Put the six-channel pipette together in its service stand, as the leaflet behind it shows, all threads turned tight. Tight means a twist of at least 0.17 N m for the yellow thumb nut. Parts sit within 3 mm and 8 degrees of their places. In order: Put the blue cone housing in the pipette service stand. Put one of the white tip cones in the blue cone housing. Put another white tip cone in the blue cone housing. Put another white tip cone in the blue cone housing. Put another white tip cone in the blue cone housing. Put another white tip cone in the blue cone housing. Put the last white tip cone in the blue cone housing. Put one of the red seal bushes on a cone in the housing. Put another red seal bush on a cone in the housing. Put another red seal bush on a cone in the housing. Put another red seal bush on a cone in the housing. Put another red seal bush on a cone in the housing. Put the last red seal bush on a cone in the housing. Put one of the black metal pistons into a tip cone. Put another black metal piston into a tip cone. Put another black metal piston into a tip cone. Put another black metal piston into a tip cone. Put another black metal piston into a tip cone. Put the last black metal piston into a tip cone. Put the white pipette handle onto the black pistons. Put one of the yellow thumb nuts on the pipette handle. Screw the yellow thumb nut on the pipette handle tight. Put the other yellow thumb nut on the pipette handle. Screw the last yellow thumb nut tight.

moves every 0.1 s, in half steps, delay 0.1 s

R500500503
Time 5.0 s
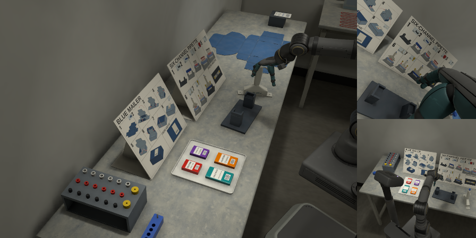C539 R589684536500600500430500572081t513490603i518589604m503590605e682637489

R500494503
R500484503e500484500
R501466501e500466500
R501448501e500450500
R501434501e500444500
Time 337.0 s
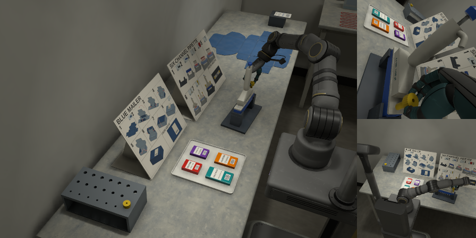C539 R589713575501600500402501479016t511525604i520553605m505552604e636638512

R499500496501650502500
R500500496500648500500
R500502496500644500500
R499498498503612501500
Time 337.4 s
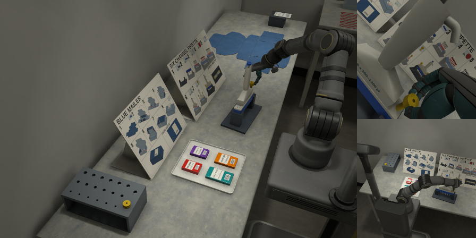C539 R589713575501600499418502558016t510525604i520553605m505553605e630624498

R497498499503570503500t506521493i498490497
Rt503510498i499496499m500496499
R497498499500508500500t500499500i501500500m500499500
R497500499499470498500i500501500m500501500
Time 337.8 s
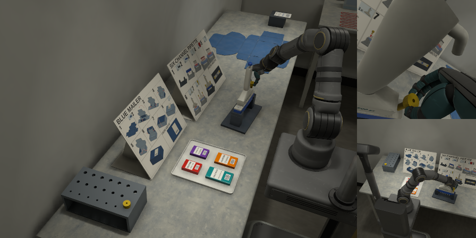C539 R589713575500600500447500585017t510524604i520554605m505554605e624621493

R496500500499426498500t500499500i500501500m500502500
R498500501500388500500t500499500i500502500m500502500
R499496503501366502500t500497500i500504500m500503500
R501496502501356504500t502495500i500505500m500505500
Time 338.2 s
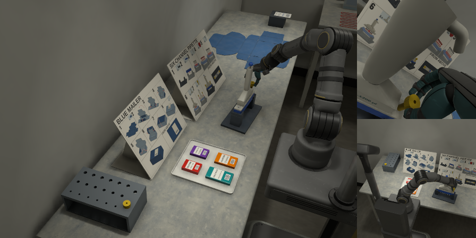C539 R589714575502600499418502557022t510522604i520556605m505556605e633627501

R501496502500354504500t503495500i500503500m500504500
R503498501499354503500i500502500
R503500501498352501500t501499500
R502502499499352498500t500501500
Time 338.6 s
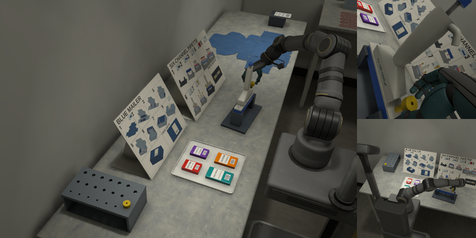C539 R588713575500600500402500479031t513516604i520560605m505560605e635643515

R502502499499354498500
R501502497499384498500
R500502496497428499500t500501500
hold
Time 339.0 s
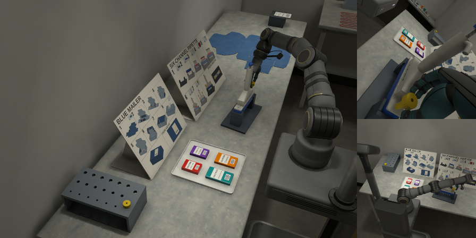C539 R589713575500600501443500418031t512517604i520560605m505561605e622659524

hold
hold
hold
Rt500503500i500498500m500497500
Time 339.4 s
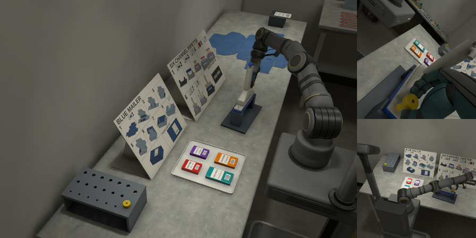C539 R589713575500600500450500413030t513518604i520560605m505561605e620661524

R498500501t500509500i500492500m500491500
Rt500503500i500497500m500498500
R498500501500506500500t501510498i499496499m500496498
R498500501500544500500t502517495i499494498m500494497
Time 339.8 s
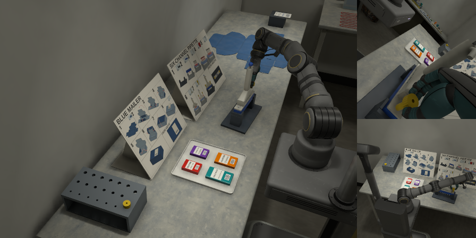C539 R589713575500600500450500414021t513523604i520556605m505556605e620661524

R498500501500590500500t502519494i499492498m500492497
R499498498500624500500t501514495i499494498m500495498
R499498496500642500500t502516495i499491498m500494498
R499498496500646500500t502518494i498490498m500493498
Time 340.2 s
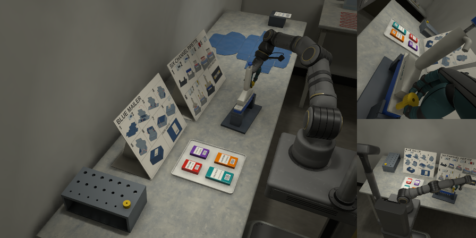C539 R589713575501600500411501454017t512525604i520555605m505554604e633647518

R499498496500648500500t503521493i498490497m499492497
R499500498500648500500t504522492i498490497m499491497
R501500497500648500500
R501500497500646500500t506522492
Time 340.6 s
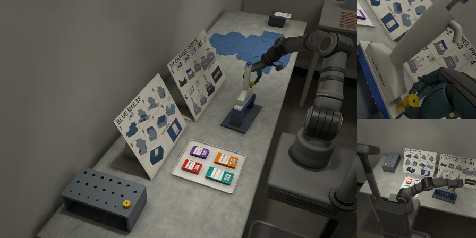C539 R589713575501600499406501535016t510525604i520554605m504554604e635630504

R501502497502640499500
R499500498503604501500
R496498501503560501500t505518494i499492497m500493497
R496498501t502507498i500497499m500497499
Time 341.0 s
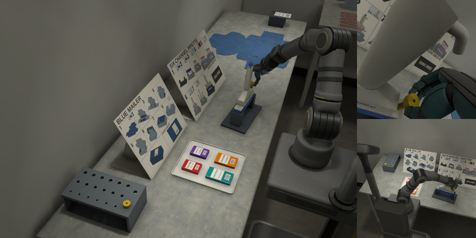C539 R589714575500600499445501584016t511525604i520554605m504554605e625621494

R496498501500502500500t500499500i500501500m500501500
R496500500500460500500t500499500
R496500501500418500500t500499500i499502500m500502500
R498498501500382500500t500498500i500502500m500502500
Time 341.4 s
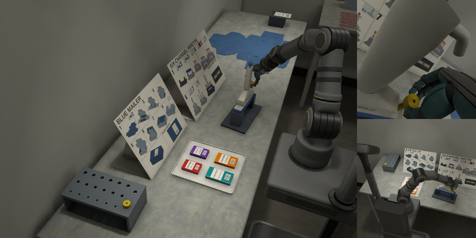C539 R589714575501600499433502575021t510523604i520556605m504556605e628623496

R499496503501362502500t500496500i500504500m500504500
R501496502501354504500i500502500m500503500
R501498504501352502500t499498499
R503500501501352502500
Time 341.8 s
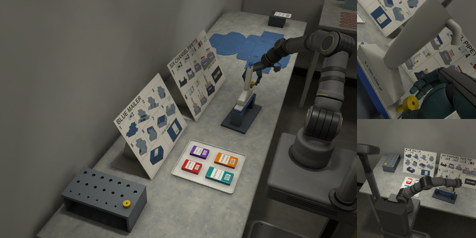C539 R588713575501600500400501505028t511519604i520559605m504559605e637635509

R503500501500354500500t499500500
R502502499497354499500t500501500
R502502499497356499500t501500500i500501500
R501502497497390499500t502500500m501501500
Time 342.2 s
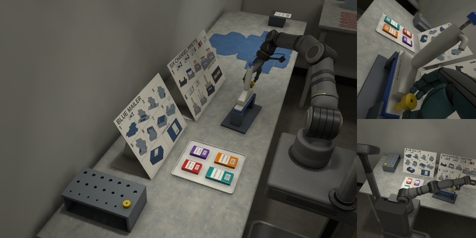C539 R589713576500600501428500430028t511519604i520559605m504559605e628654522

R500502496497436499500t502500501i500499501m501499501
Rt501506501i500493501m501494501
Rt501509500i500492500m500492500
Rt501507499i500496499m500496499
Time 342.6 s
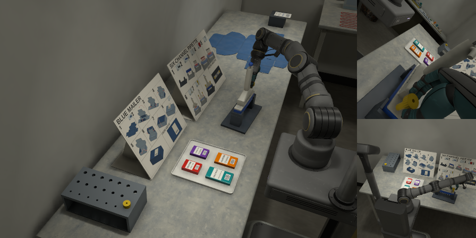C539 R589713575500600500450500413020t512522605i520555606m505555606e620662524

R497498499501502497500t502514496i499494497m500494497
R498498501502536499500t502522492i498490496m500491495
R497498499500582500500t502522492
R497496499500620500500t502515495i499493498m499494498
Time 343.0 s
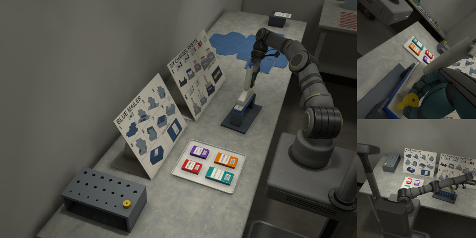C539 R589714575500600501437501422017t512525604i520554605m506553604e625657523

R499496498500640500500t502516495i499492498
R499498496500646500500t503518494i499491497m499492497
R499498496501648502500t503521492i499489496m500491496
R500498496501650502500t504522492
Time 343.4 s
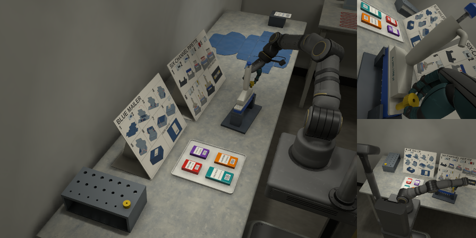C539 R589713575501600500401501490017t511524604i520554605m505553605e637638512

R501500497501650502500m500491496
R501500497500646500500i498490497
R501502497500640500500
R499498498501612502500
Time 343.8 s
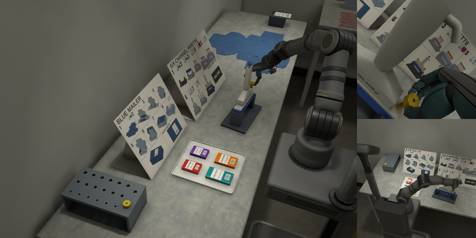C539 R589714575501600499424502565016t511525604i520553605m505553605e631624498

R497496499503570501500t505521492
Rt502510497i499495498m500496498
Rt500499500i500499500m500499500
R496498500500474500500i500501500m500501500
